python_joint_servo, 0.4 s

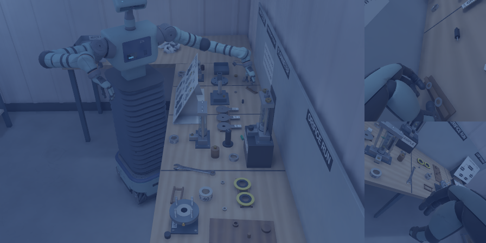R joints 51 95 -32 111 114 -73 35, 471 -348 310, 0 0 -100, 94 34 0, 31, tips 13 18 104, 20 61 105, 5 61 106. L joints 4 62 13 65 99 -66 -18, 405 645 43, 0 -1 -100, -100 3 0, 15, tips 14 -20 90, 14 -59 91, 5 -37 62. Torso joints 287. Base. Camera 1922 -783 1148, -71 42 -56, 53 85 -4
right.servo_j([0.882, 1.656, -0.550, 1.939, 1.992, -1.280, 0.616])
right.gripper.move(0.031)
right.move_thumb(0.013, 0.018, 0.104)
right.move_index(0.020, 0.061, 0.105)
right.move_middle(0.005, 0.061, 0.106)
left.servo_j([0.062, 1.081, 0.225, 1.128, 1.726, -1.151, -0.313])
left.gripper.move(0.015)
left.move_thumb(0.014, -0.020, 0.090)
left.move_index(0.014, -0.059, 0.091)
left.move_middle(0.005, -0.037, 0.062)
torso.move(0.287)
base.move(0.000, 0.000, 0.000)

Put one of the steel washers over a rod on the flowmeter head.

right.move_thumb(0.012, 0.018, 0.105)
right.move_index(0.020, 0.061, 0.106)
left.servo_j([0.084, 1.063, 0.211, 1.097, 1.698, -1.127, -0.332])
left.move_index(0.014, -0.058, 0.091)
